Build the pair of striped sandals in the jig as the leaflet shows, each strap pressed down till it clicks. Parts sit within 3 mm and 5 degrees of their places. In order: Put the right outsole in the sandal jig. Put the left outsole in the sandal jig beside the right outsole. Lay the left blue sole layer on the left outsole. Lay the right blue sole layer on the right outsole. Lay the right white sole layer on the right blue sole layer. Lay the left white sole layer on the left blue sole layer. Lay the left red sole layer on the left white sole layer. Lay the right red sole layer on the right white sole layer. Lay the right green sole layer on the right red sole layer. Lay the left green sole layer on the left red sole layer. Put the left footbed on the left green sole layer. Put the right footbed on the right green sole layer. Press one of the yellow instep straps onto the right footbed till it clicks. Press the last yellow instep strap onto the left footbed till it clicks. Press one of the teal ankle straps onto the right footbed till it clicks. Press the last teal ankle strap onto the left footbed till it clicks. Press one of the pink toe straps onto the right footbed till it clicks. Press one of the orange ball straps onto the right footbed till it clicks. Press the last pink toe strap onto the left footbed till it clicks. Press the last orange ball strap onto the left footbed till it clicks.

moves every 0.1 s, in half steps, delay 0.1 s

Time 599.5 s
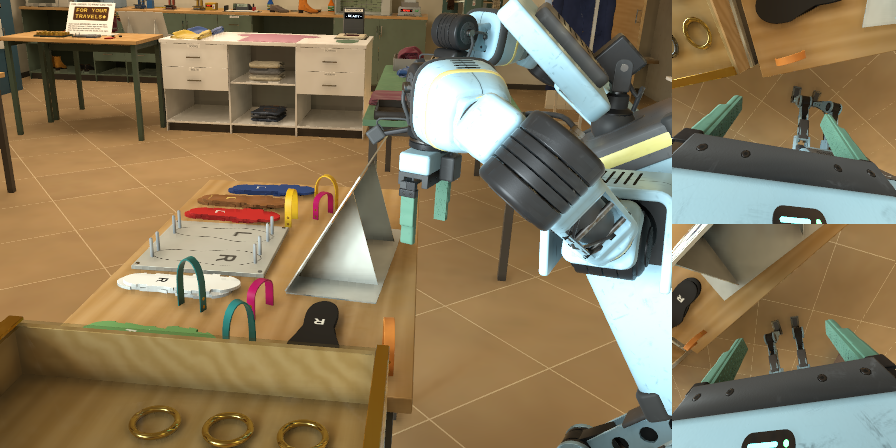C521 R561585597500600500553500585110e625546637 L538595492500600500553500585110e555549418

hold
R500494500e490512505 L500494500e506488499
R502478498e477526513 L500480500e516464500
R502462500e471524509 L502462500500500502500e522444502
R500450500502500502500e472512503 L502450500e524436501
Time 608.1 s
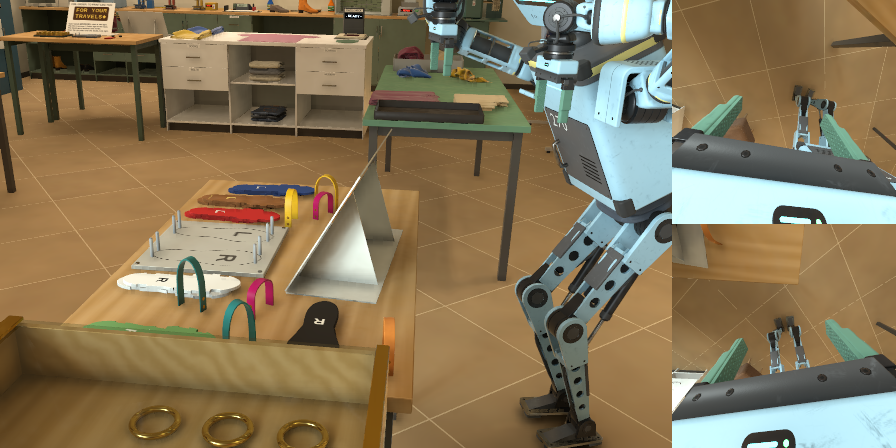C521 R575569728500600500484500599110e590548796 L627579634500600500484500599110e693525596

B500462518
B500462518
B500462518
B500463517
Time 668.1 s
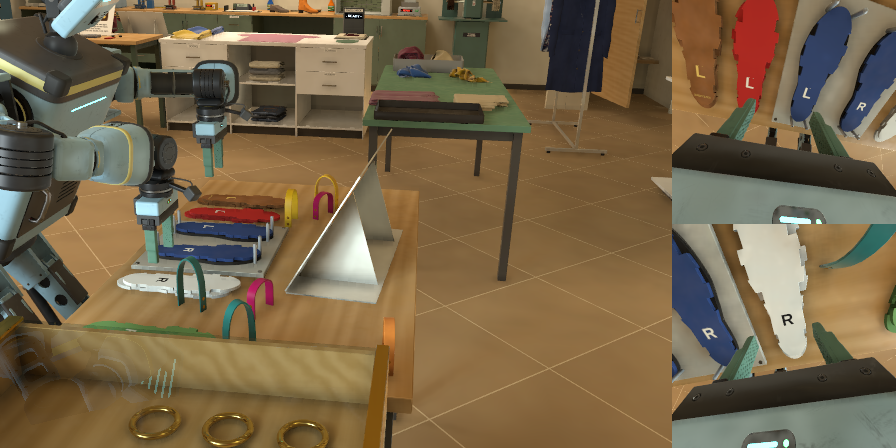C521 R413643574500600500488500401076e379572506 L428622662502600500487500401076e419580739

L511500636
L513500635
L512500627502500502500
L510500614
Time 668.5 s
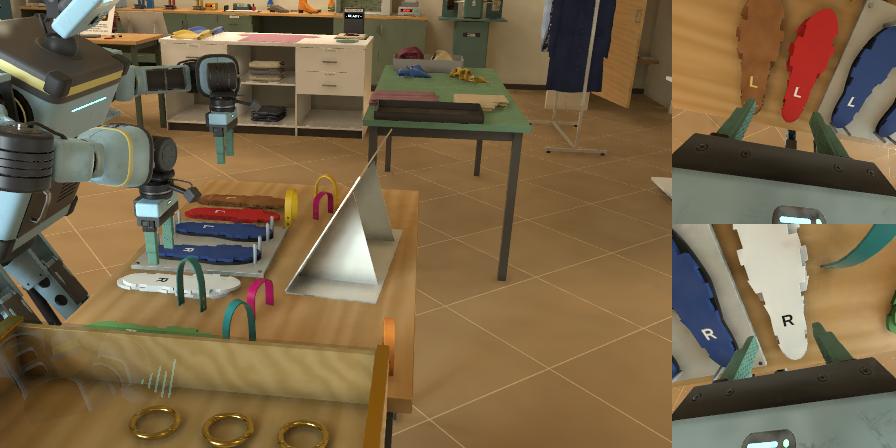C521 R413643574500600500488500401076e379573506 L430622692501600499487500401076e400579762

L508500588
L506500552
L502500522
L503500508
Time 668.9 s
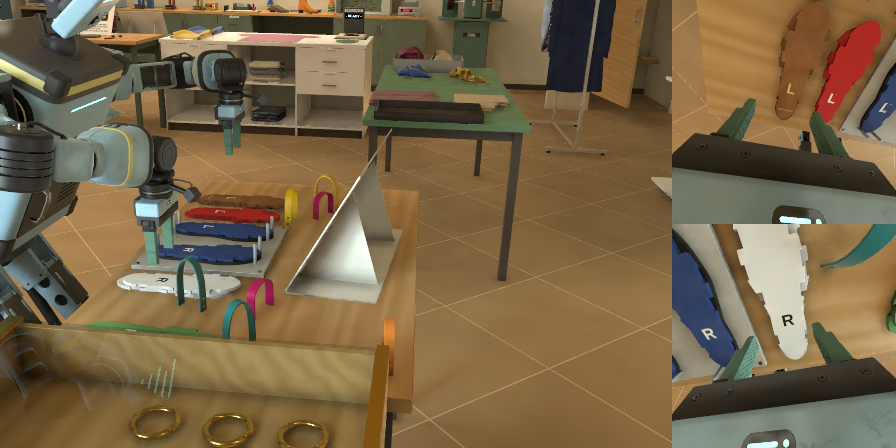C521 R413643574500600500488500401076e379573506 L432622711500600500487500401076e386578772

hold
L500500500
hold
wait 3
R507504493
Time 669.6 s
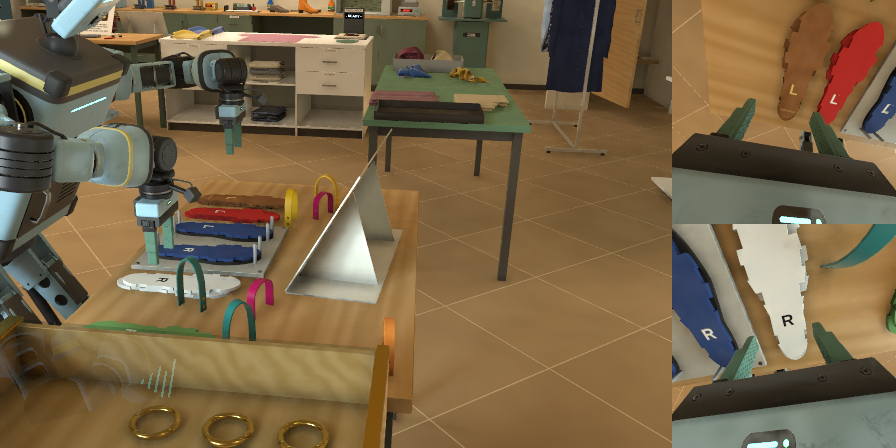C521 R413643574500600500488500401076e379573506 L432622712500600500487500401076e385578772

R513512489
R511530489500502500500
R507546493
R506554497
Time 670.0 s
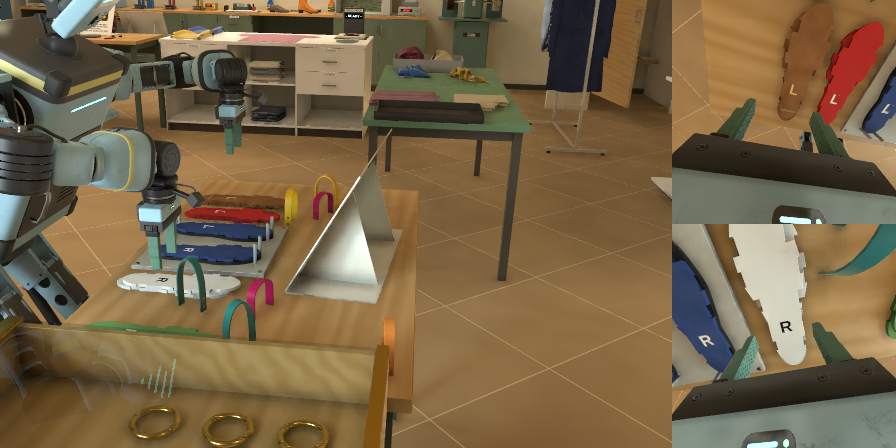C521 R415647572500600500487500401076e379574506 L432622712500600500487500401076e385578772

R504552500
R500536500
R500518500
R500508500
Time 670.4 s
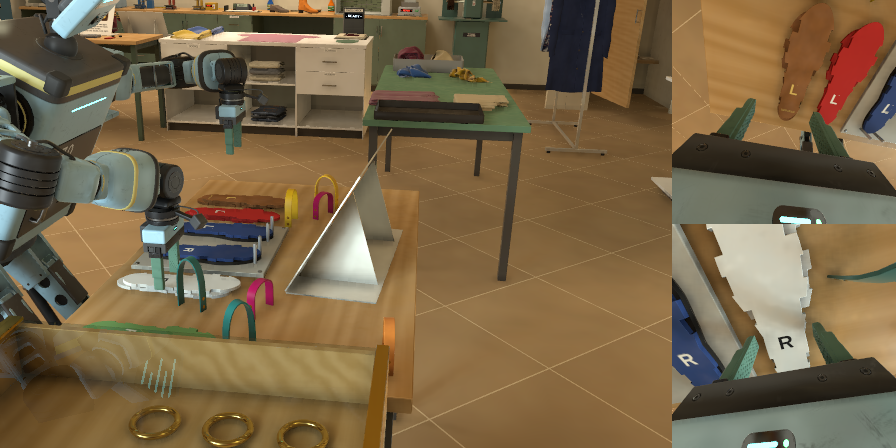C521 R416657572500600500487500401076e380580507 L432622712500600500487500401076e385578772

hold
hold
R500498500500500500469
hold
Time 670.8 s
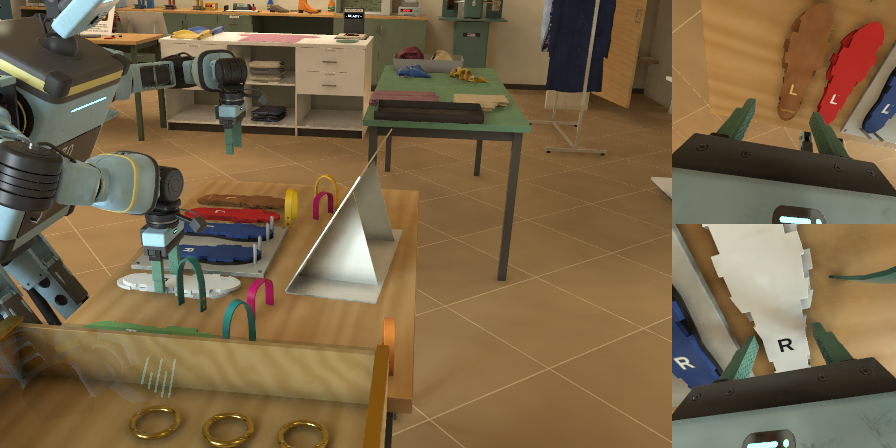C521 R416658571500600500487500401076e380580507 L432622712500600500487500401076e385578772

hold
hold
hold
hold
R500488502
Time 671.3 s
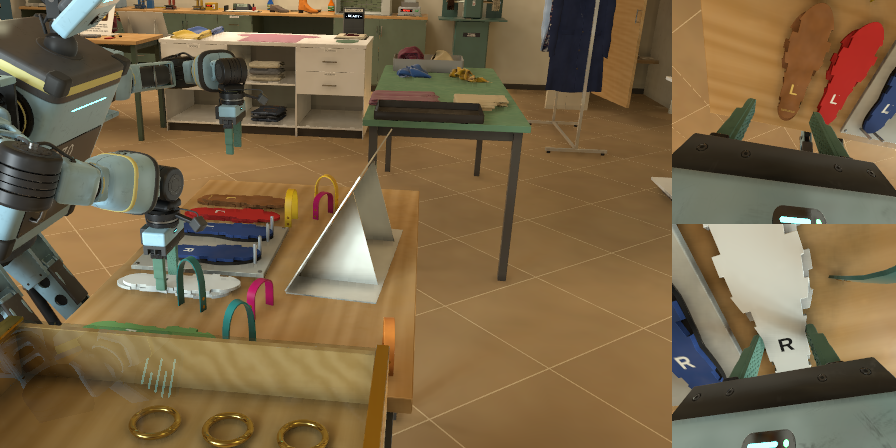C521 R416658571500600500487500401059e380580507 L432622712500600500487500401076e385578772

R501472506e502480500
R505444528e517466510
R510424555
R518432593
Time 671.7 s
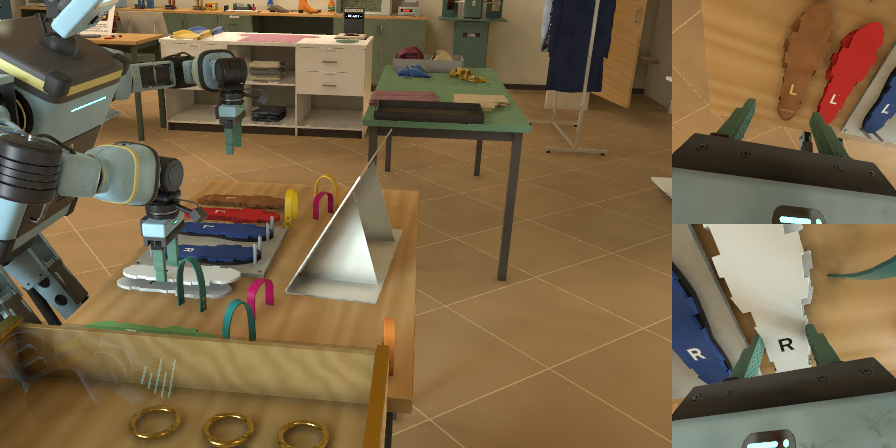C521 R416651574500600500487500401059e381576508 L432622712500600500487500401076e385578772

R523454618500500500500 L500500502
R523478620
R520494607e564494588
R512500573
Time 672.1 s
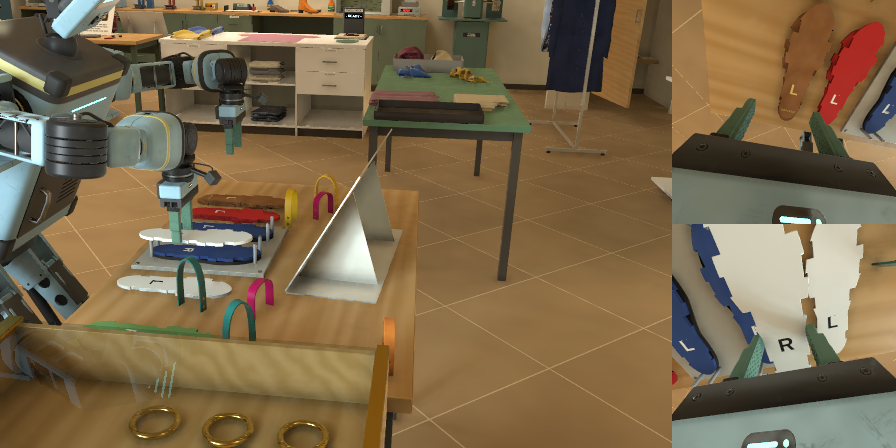C521 R421641597500600500487500401059e398572524 L432622712500600500487500401076e385578773

R506502538
R503506512
R502506502
R500506500
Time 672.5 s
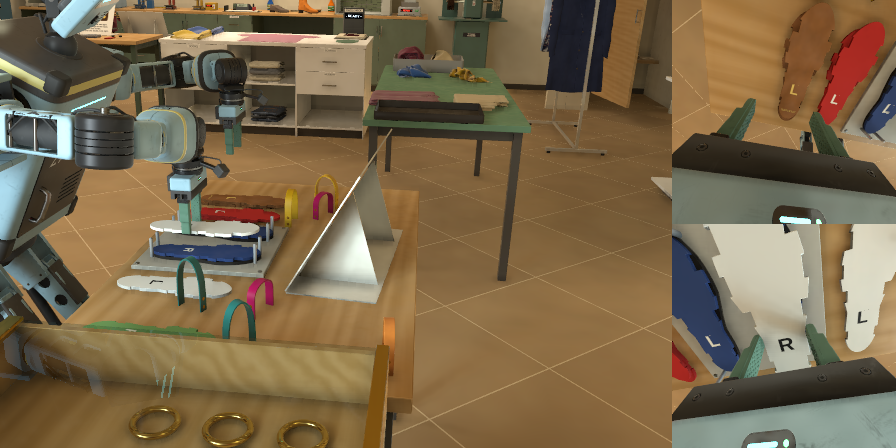C521 R423641608500600500487500401059e403572534 L432622712500600500487500401076e385578773

hold
hold
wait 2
R502500498
R502500496
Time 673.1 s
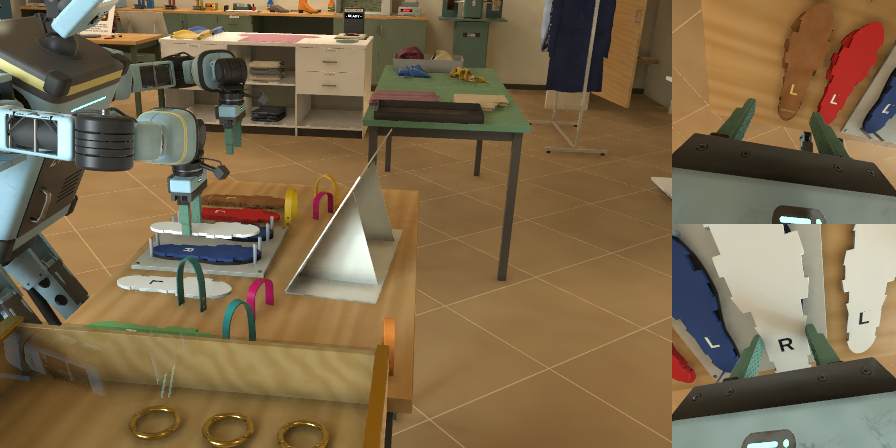C521 R423642608500600500487500401059e404573534 L432622712500600500487500401076e385578773

R501506494498502500500
R501512494
R502520496
R502528498
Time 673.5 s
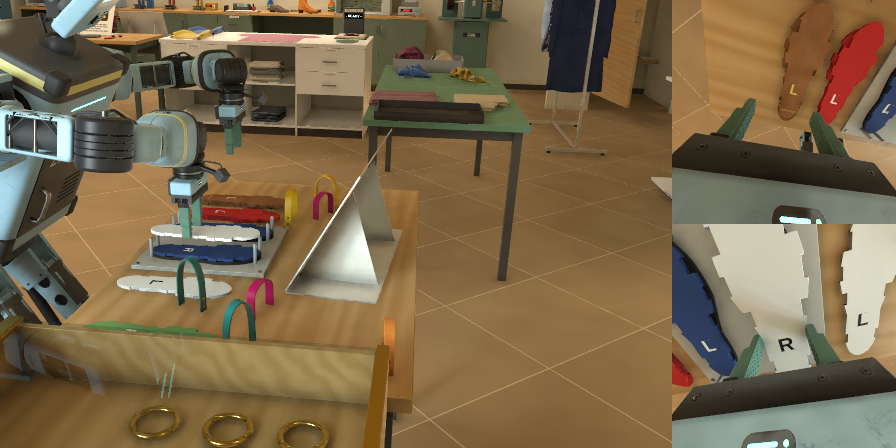C521 R423644607500600499486499401059e403573534 L432622712500600500487500401076e385578773

R500532500
R500534500
R500532500
R500526500
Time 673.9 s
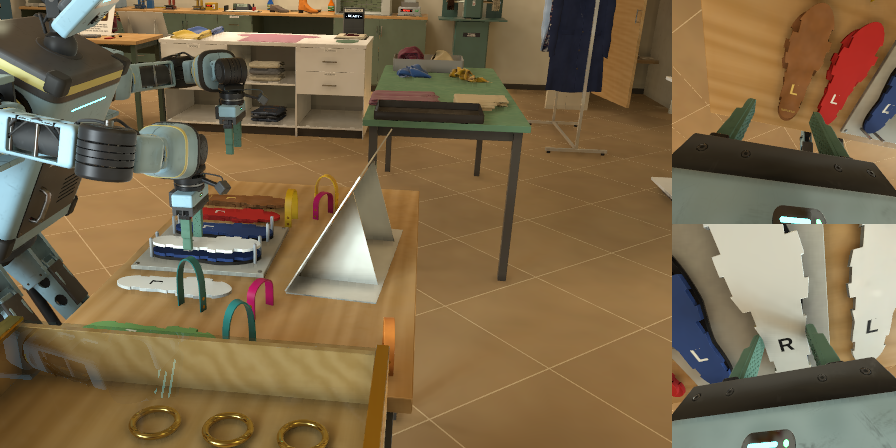C521 R423651606500600499486499401059e404577534 L432622712500600500487500401076e385578773

R500514500
R500506500
hold
hold
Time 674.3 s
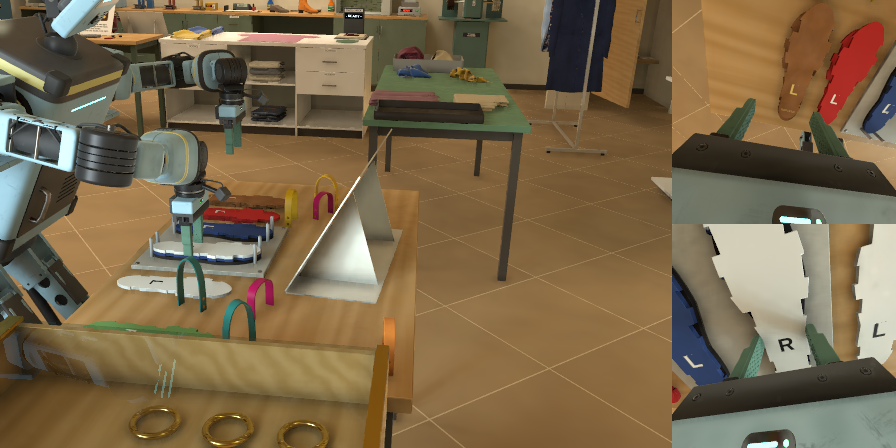C521 R423654607500600500486500401059e404579534 L432622712500600500487500401076e385578773

R500502500500500500517
hold
hold
hold
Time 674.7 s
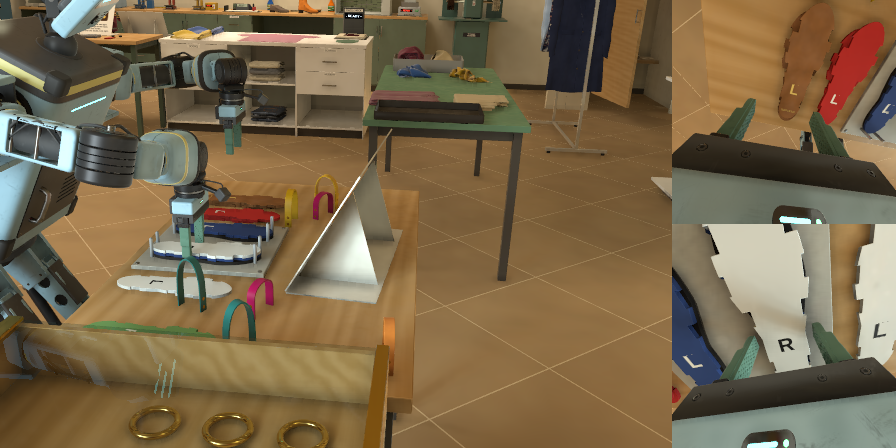C521 R423654607500600500486500401076e403580534 L432622712500600500487500401076e385578773

R500492498
R500480496
R494464481
R485450455
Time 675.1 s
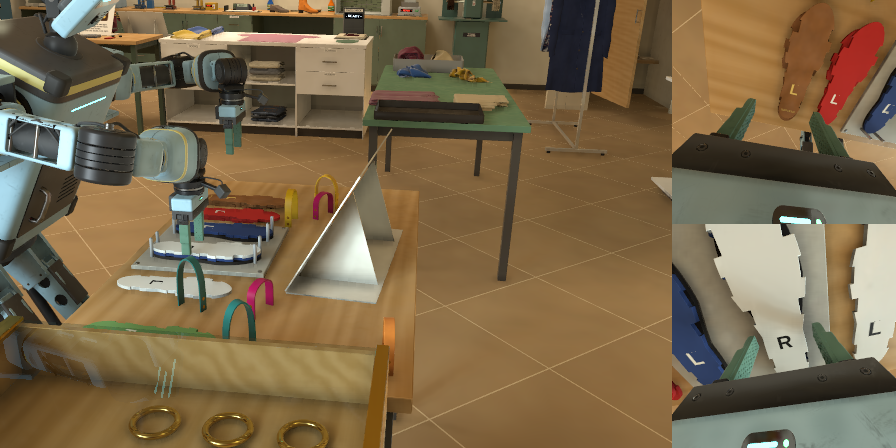C521 R423651606500600499486499401076e403578534 L432622712500600500487500401076e385578773

R474456424
R464476395500498500500e430476409
R461492386
R464498395
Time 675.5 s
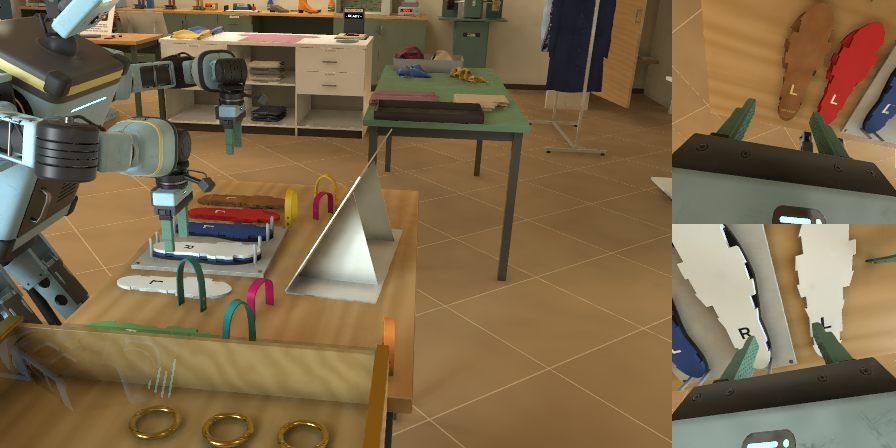C521 R417643587501600500487500401076e393573519 L432622712500600500487500401076e385578773

R473500422500500500500
R485502457
R494502483
R497500494
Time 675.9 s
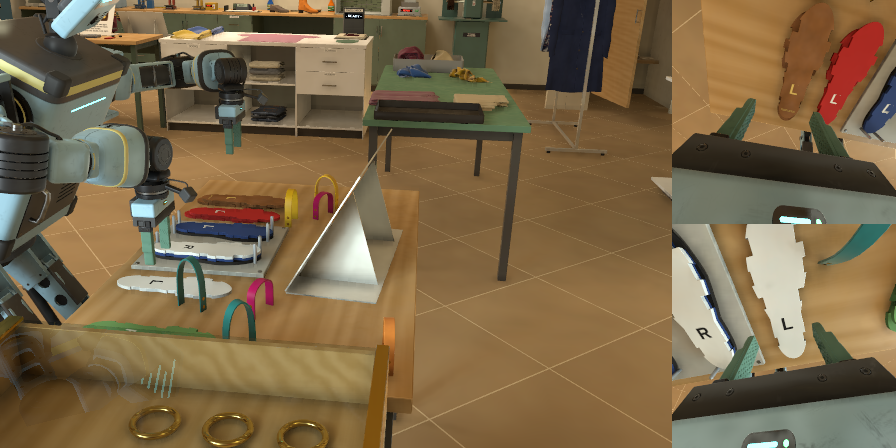C521 R412643573501600500487500401076e378573505 L432622712500600500487500401076e385578773

R500500498
R500500498
hold
hold
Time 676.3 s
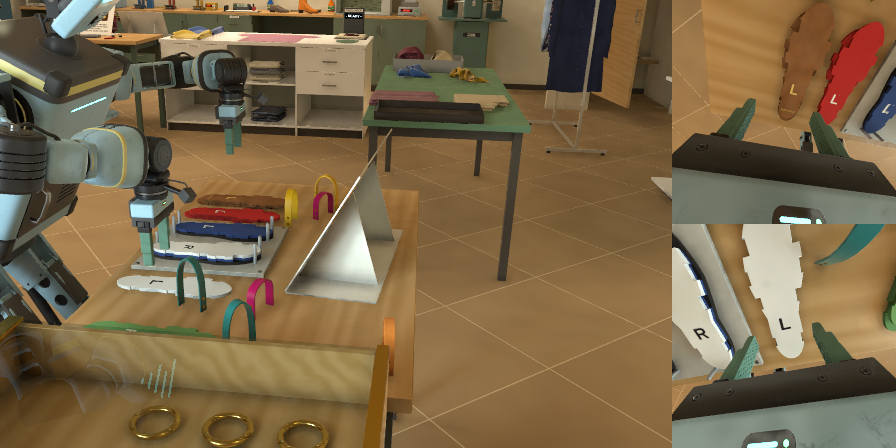C521 R411643572501600500487500401076e377573505 L432622712500600500487500401076e385578773

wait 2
R502506500
R504516500
R504534500502500502500
R504552500
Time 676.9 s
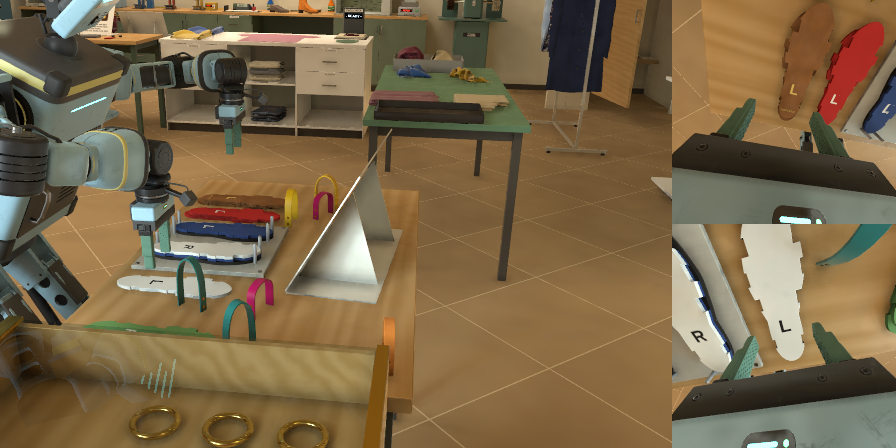C521 R412646572501600500487500401076e377574505 L432622712500600500487500401076e385578773

R502560500500500500500e509522507
R500558500
R500540500
R500522500
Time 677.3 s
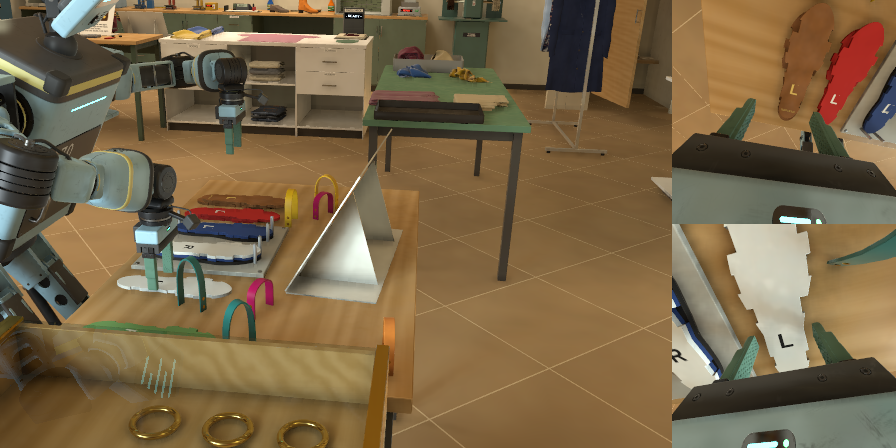C521 R412658572500600500487500401076e379579506 L432622712500600500487500401076e385577773

hold
R500502500
R500500500500500500469
hold
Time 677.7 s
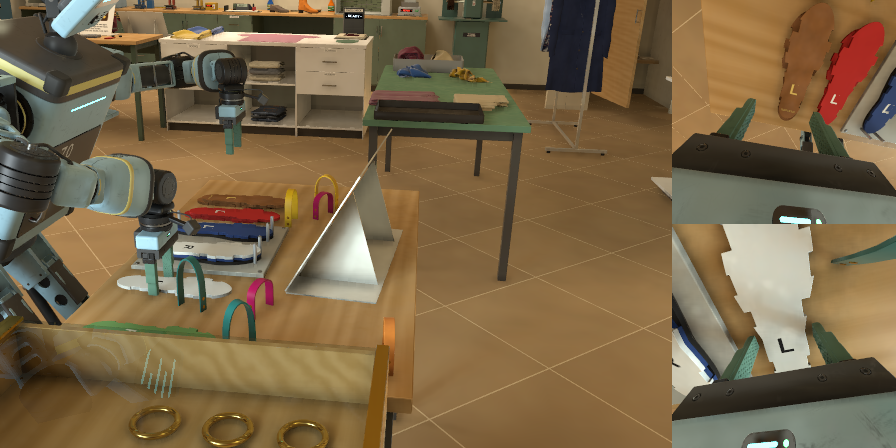C521 R412660572500600500487500401076e379580506 L432622712500600500487500401076e385578773

hold
hold
hold
hold
R500490500
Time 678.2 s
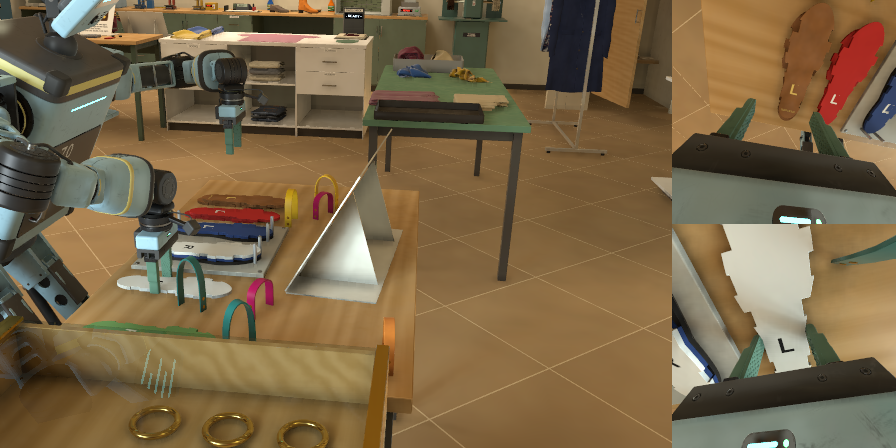C521 R412660572500600500487500401059e379580506 L432622712500600500487500401076e385578773

R500476504
R504450522
R509428543
R514426575e557464546
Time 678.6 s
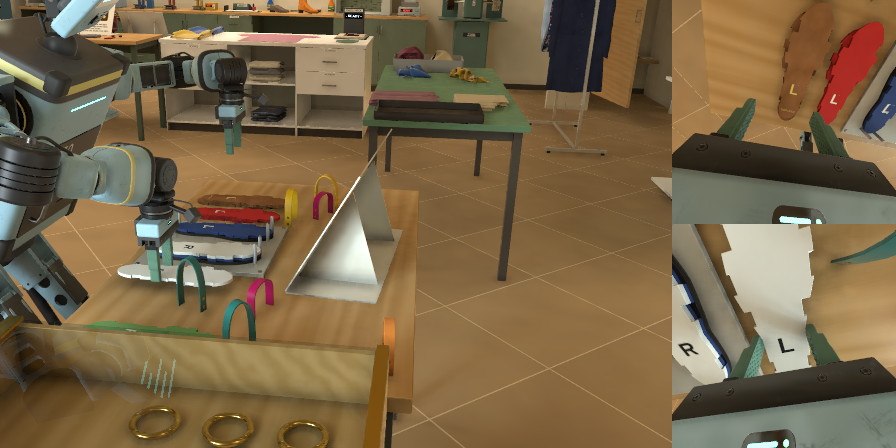C521 R413652575500600500487500401059e380578507 L432622712500600500487500401076e385578773

R521440602e578466572
R525464618e587480595
R528486624
R528498626
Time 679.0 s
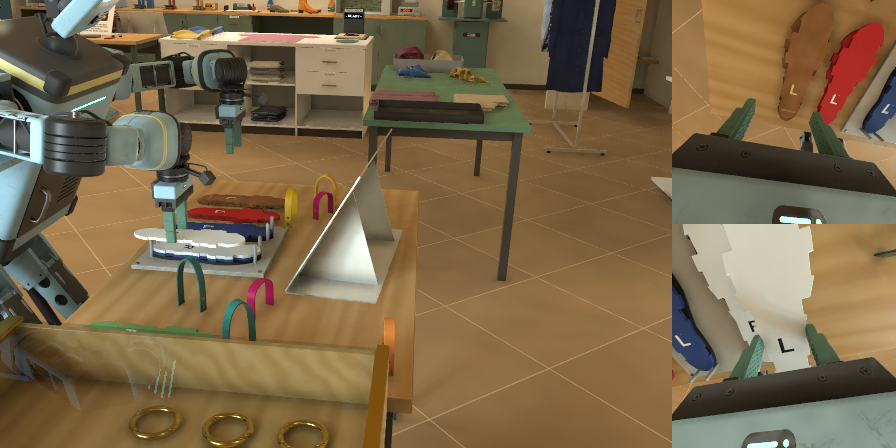C521 R418641598500600500487500401059e395571522 L432622712500600500487500401076e385578773

R528498626
R526500626
R526502624500500498500e539502620
R524502608
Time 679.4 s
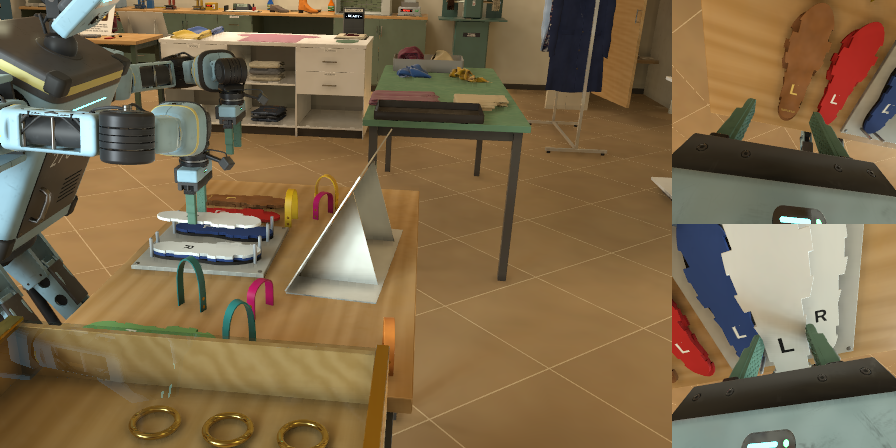C521 R423641626499600500487500401059e409573547 L432622712500600500487500401076e385578773

R522500588
R514502553
R507502525
R503504508
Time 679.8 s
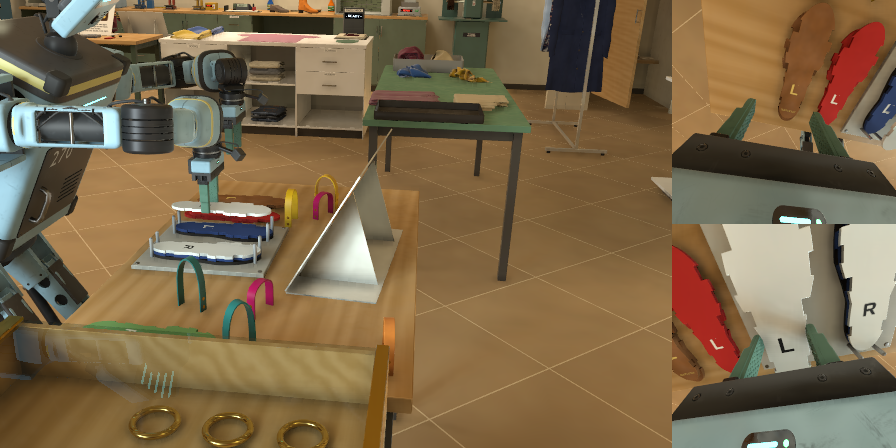C521 R427641642500600500487500401059e413574567 L432622712500600500487500401076e385578773

R502506502
hold
R500502498
hold
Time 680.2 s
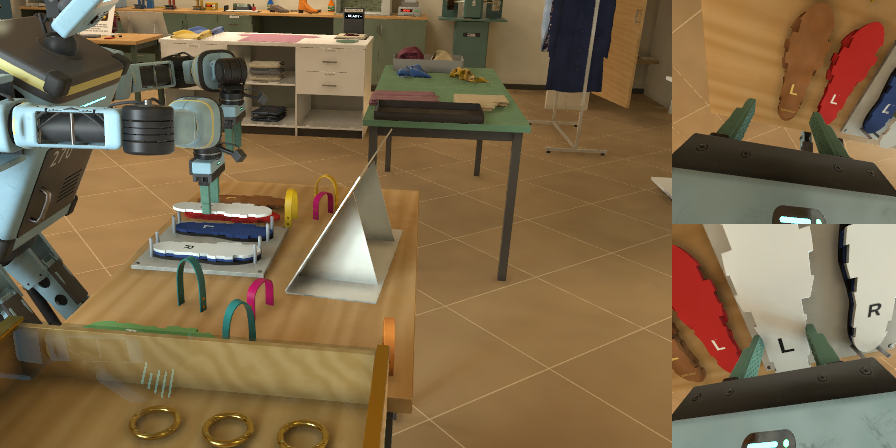C521 R427642643500600500487500401059e413575568 L432622712500600500487500401076e385578773

hold
hold
R502502502
R502502502502500500500
R500506504
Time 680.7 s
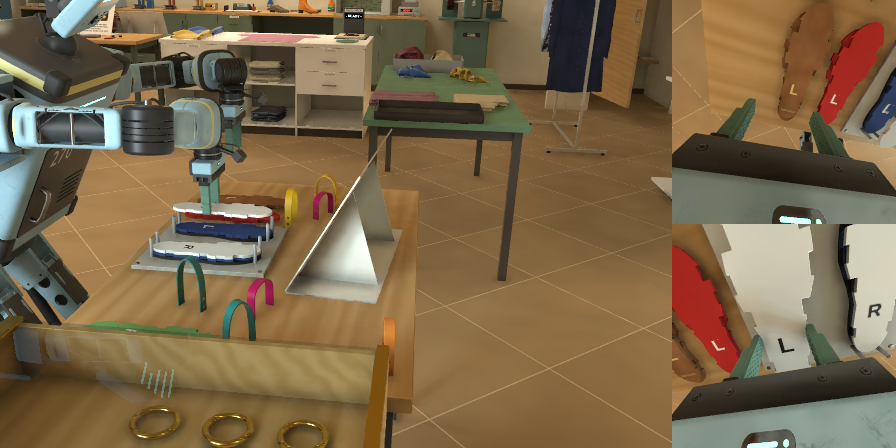C521 R427642643500600500487500401059e413575567 L432622712500600500487500401076e385578773

R502510504502500502500
R502520502
R500528500
R500534500
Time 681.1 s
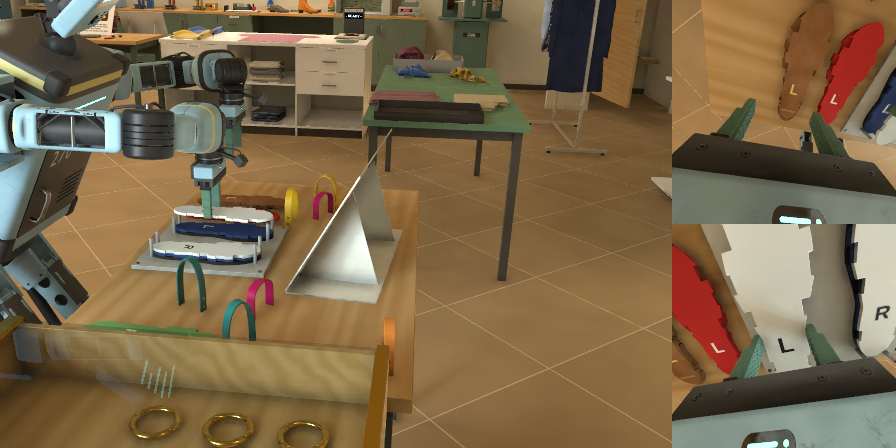C521 R428646643499600501487501401059e413577568 L432622712500600500487500401076e385578773

R500534500
R500530500
R500524500
R500516500
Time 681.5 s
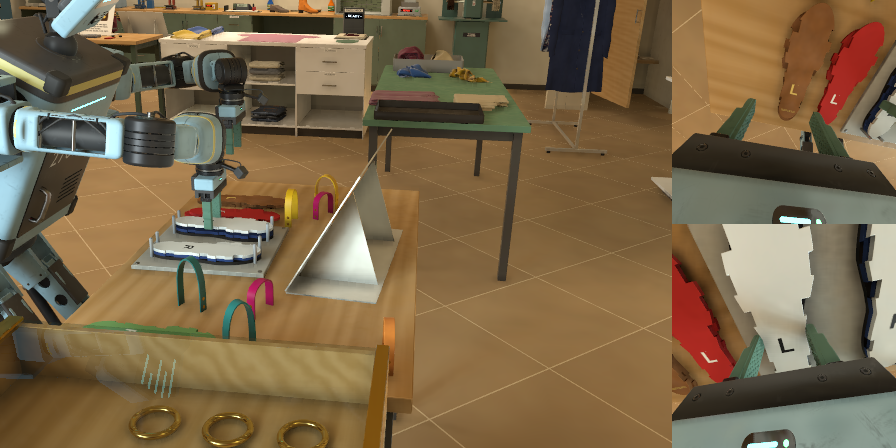C521 R428653643499600501487501401059e413581568 L432622712500600500487500401076e385578773

R500508500
hold
hold
R500502500500500500517
hold
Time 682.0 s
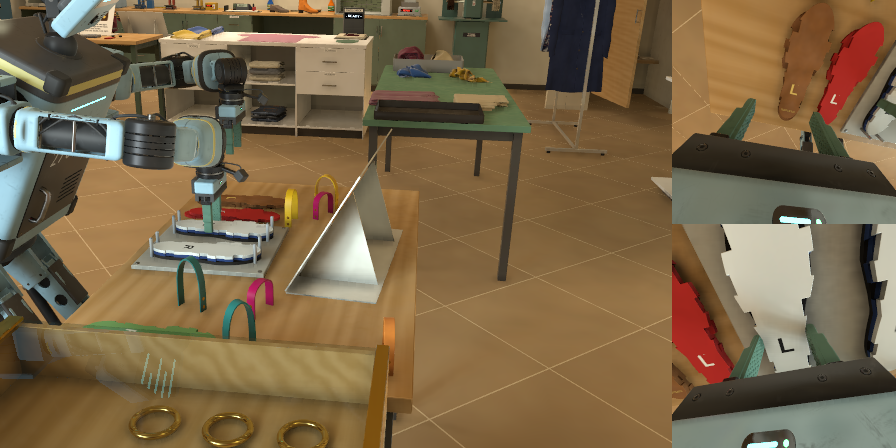C521 R428654643499600501487501401059e413582568 L432622712500600500487500401076e385578773

hold
hold
R500496500 L500500496
R500490500 L499500488
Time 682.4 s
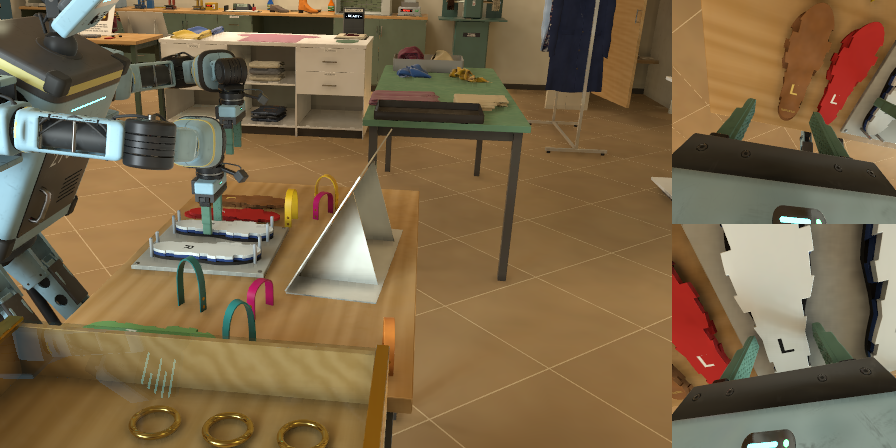C521 R428654643499600501487501401076e413582569 L432622712500600500487500401076e385578773

R499466488 L496500466
R495434468 L493500436e545500473
R489408439 L490504407e566502459
R484390407 L487512385498500502500
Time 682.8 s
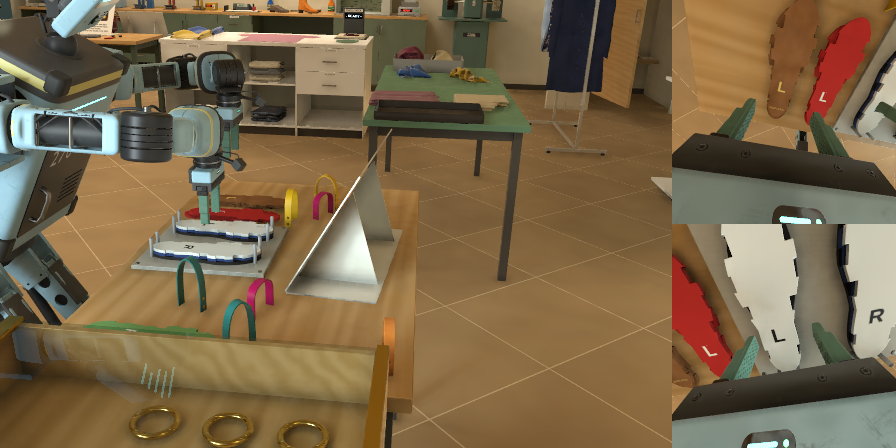C521 R427644639500600501487501401076e413577565 L431622702500600500487500401076e390578769

R479396384e465434381 L486536389
R478420372 L490566411
R478452370498498502500 L492582443
R478480370 L495580474
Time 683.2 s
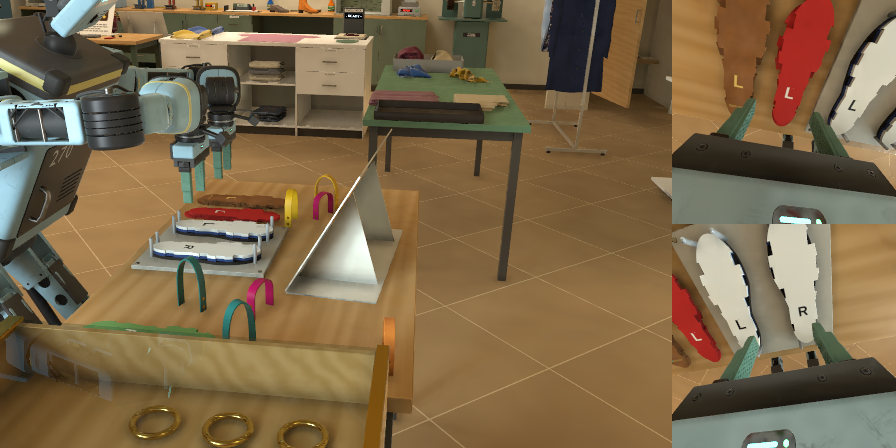C521 R423624613500600502487502401076e406564540 L428632680499600500487500401076e406582756

R480492367 L499562494
R478500370e414502397 L500532500
R478502368 L500512500
R480502367
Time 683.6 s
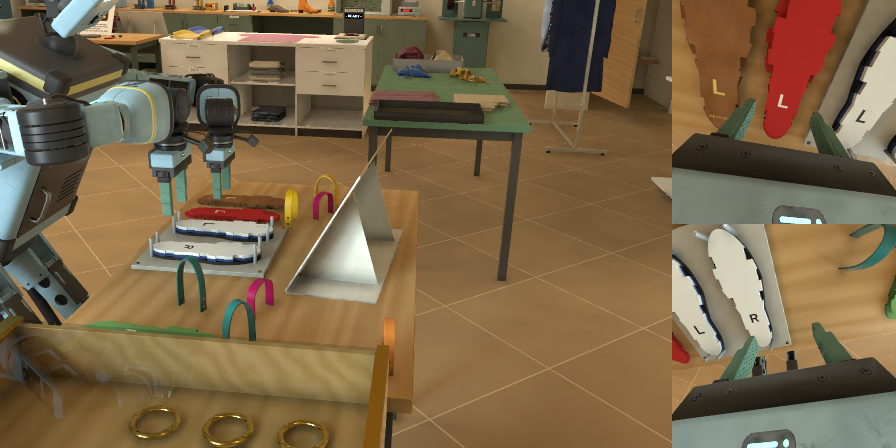C521 R418622584500600501488501401076e389565516 L428643678499600499487499401076e407589753

R480500369
R480502371500500500500
R481502379e396508451
R483500395
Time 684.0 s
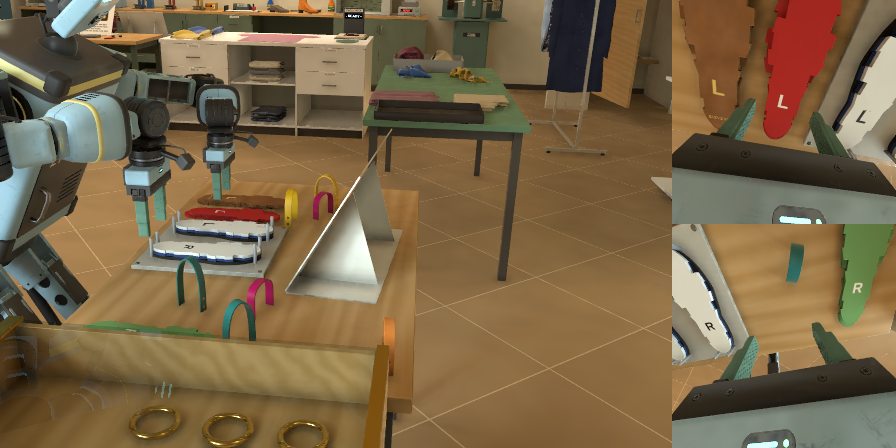C521 R414622556500600501488501401076e366568498 L428643678499600499487499401076e407589753

R488500423
R493502458498500500500
R500500484
R501500494
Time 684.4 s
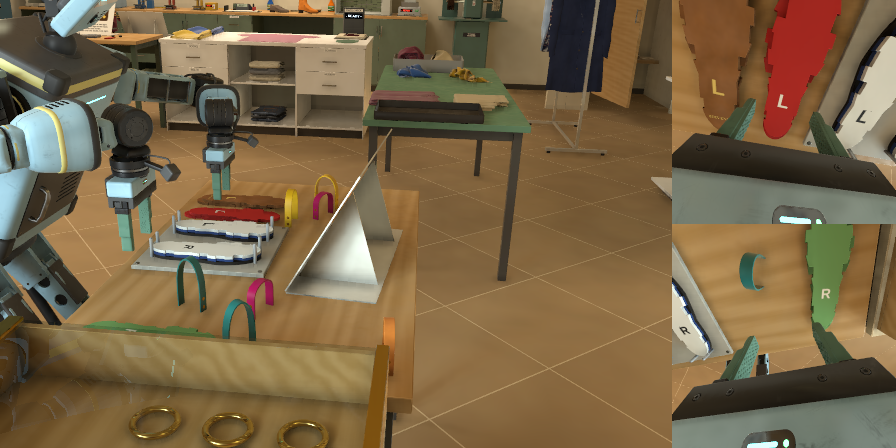C521 R411622541500600501488501401076e351570493 L428643678499600499487499401076e407589753

hold
R500500498
hold
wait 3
L502504498502500498500
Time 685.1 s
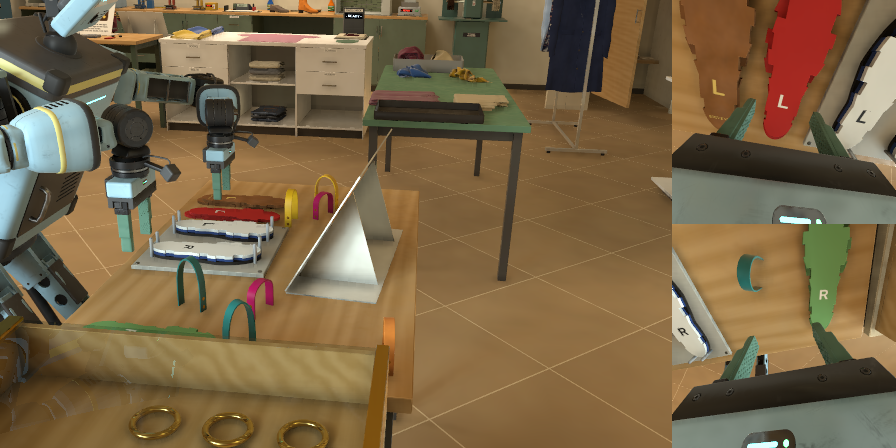C521 R412622541500600500488500401076e351570493 L428643678499600499487499401076e407589753

L504512498
L504530498500502500500
L504544500500502500500
L502552500
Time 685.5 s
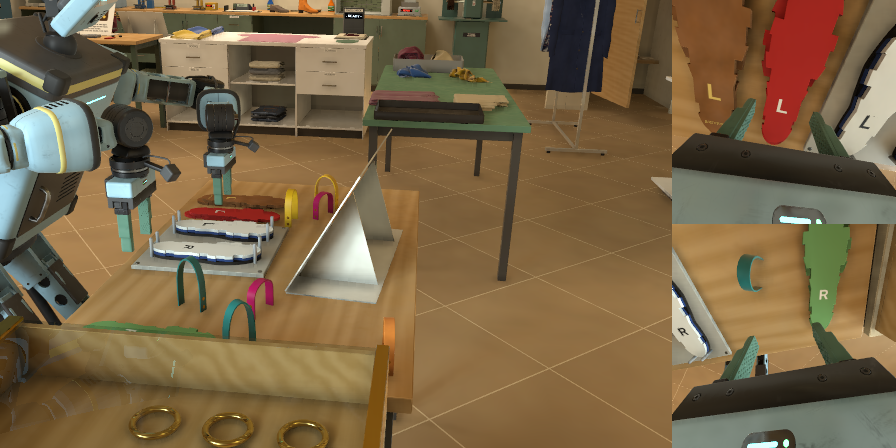C521 R412622541500600500488500401076e351570493 L429648678500600500486500401076e407590753

L500548500
L500534500
L500518500
hold
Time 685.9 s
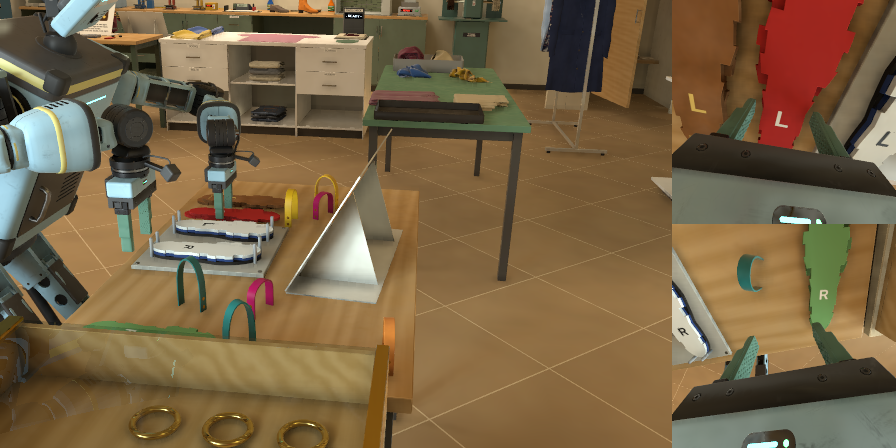C521 R412622541500600500488500401076e351570493 L429657678500600500486500401076e407595752

L500502500
L500500500500500500469
hold
hold
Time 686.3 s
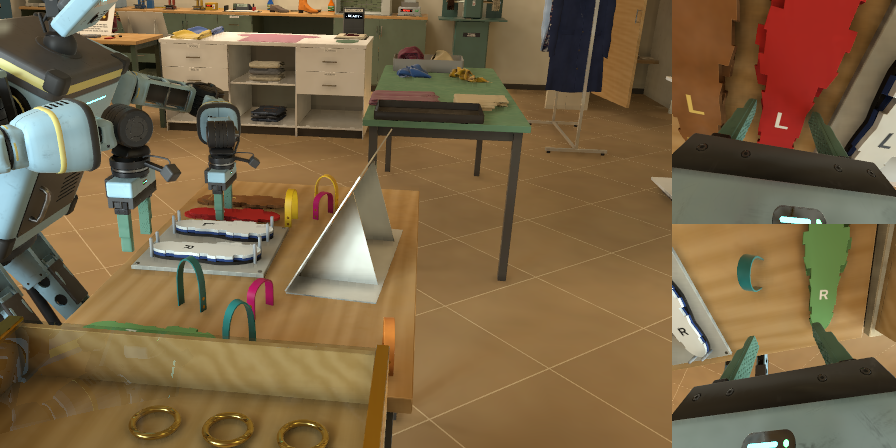C521 R412622541500600500488500401076e351570493 L429657678500600500486500401066e407595752

hold
hold
hold
L498490500
L494476497
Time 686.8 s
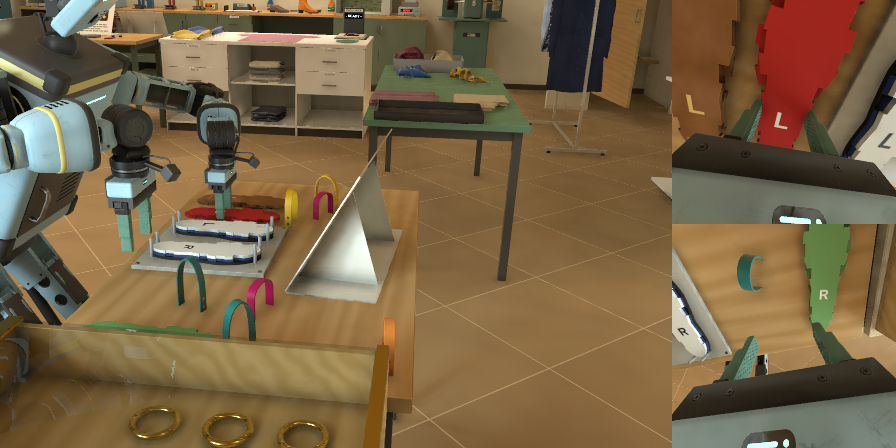C521 R412622541500600500488500401076e351570493 L429657678500600500486500401058e407595752

L470450485e510478501
L448430469
L443432442
L449444417
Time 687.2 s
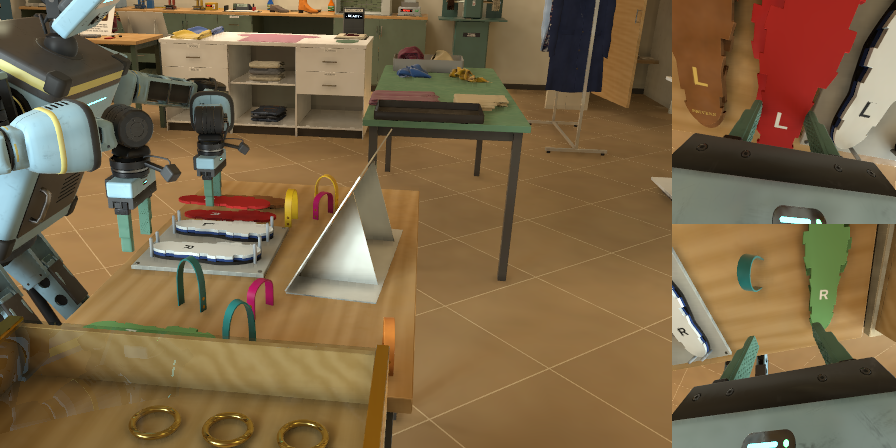C521 R412622541500600500488500401076e351570493 L421645673501600500487500401058e409592751

L473468402500500502500
L503488395e553502398
L534498404e542498407
L556500420
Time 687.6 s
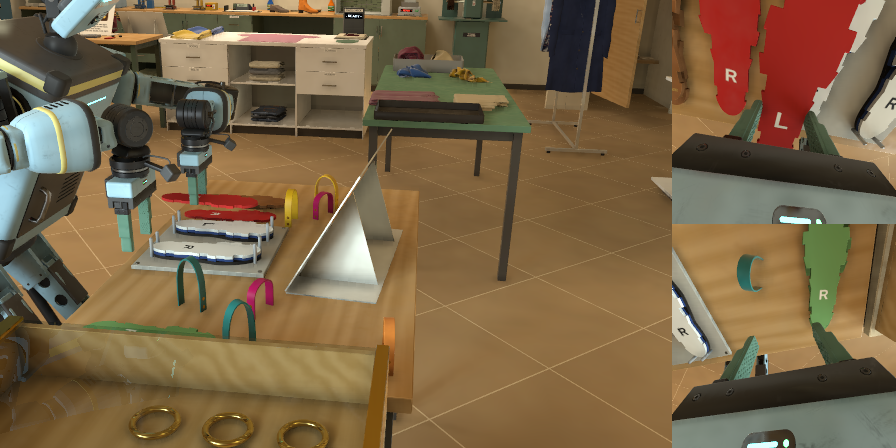C521 R412622541500600500488500401076e351570493 L418639652500600501486501401058e421592731

L549502448
L533502474
L517504492
L506506499
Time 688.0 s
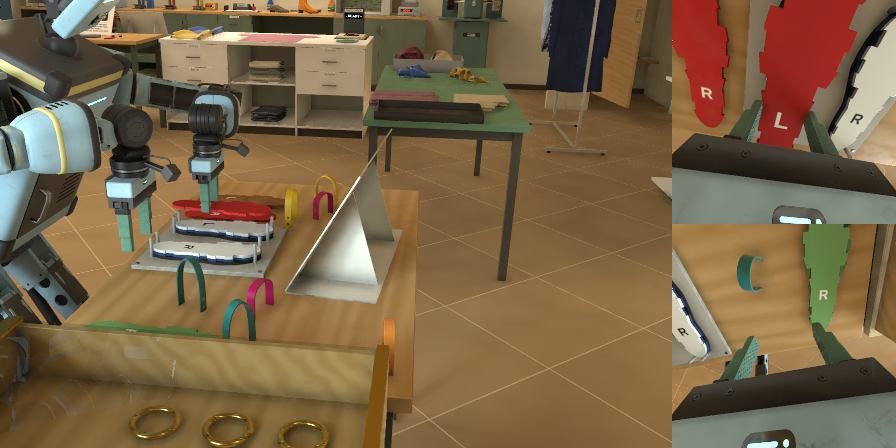C521 R412622541500600500488500401076e351570493 L427640642500600501487501401058e425591719

hold
hold
L500502500
hold
